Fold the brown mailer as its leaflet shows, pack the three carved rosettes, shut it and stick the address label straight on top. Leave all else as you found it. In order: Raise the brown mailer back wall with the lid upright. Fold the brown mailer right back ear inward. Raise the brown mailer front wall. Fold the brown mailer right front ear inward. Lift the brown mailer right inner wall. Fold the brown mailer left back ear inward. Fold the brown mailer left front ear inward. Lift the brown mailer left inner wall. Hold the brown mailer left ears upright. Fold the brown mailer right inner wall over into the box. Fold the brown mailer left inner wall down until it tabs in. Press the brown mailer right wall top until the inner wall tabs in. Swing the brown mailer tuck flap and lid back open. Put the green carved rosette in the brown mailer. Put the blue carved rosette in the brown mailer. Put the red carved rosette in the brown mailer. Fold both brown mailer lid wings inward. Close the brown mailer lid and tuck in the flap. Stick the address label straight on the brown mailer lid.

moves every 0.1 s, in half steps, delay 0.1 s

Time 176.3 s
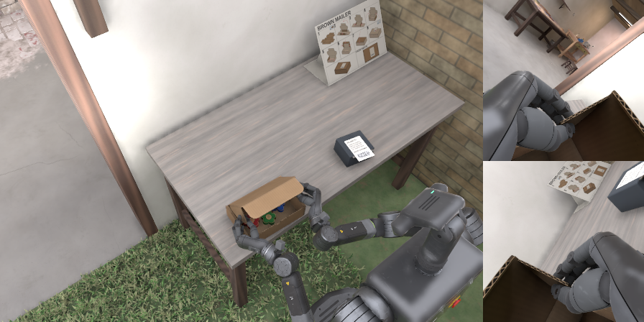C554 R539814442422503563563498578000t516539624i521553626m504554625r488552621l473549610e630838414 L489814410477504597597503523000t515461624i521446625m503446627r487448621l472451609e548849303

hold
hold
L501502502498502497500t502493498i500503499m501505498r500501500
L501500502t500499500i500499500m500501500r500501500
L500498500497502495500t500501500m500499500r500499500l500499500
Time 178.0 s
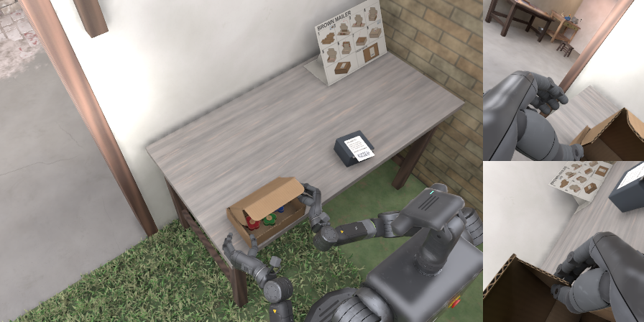C554 R539814441422504562562497578000t516538624i521552625m504553625r487552621l473549610e630838414 L487806389498537593599516496058t515490625i521417625m504417625r488416622l472415609e519826272

L487430519453532516500
L493432522457528516500
L494442519463524514500e426374521
L497448520467522512500e449416532
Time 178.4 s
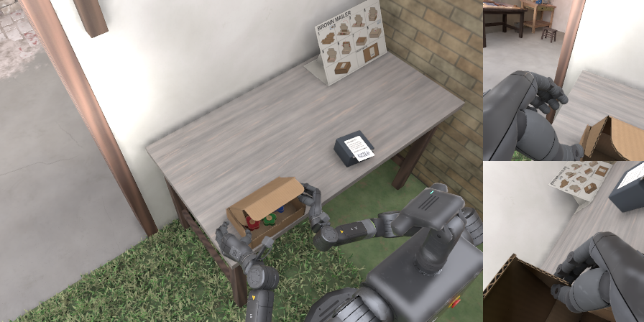C554 R539814441422504562562497578000t516538624i521552625m504553625r487552621l473549610e630838414 L485794392509563577593522471058t515490625i521417625m504417625r488416622l472414609e496795273

L503456522468520510500e460456548
L510462527471520511500e467490570
L519466533471522511500e470516593
L538476549467526512500e471526629
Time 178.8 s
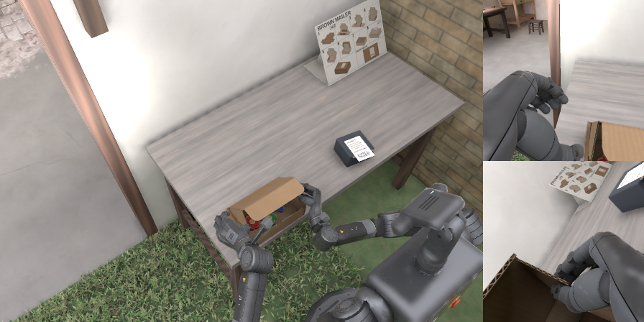C554 R539814441422504562562497578000t516539624i521553625m504553625r487552621l473549610e630838414 L486788396514579560586520454058t515490625i521417625m504417625r488416622l472414609e489791286

L560484570460530516500e473512662
L578492585455532520500e478484673
L584492590453532521500e492462678
L584492590452532519500e510452672
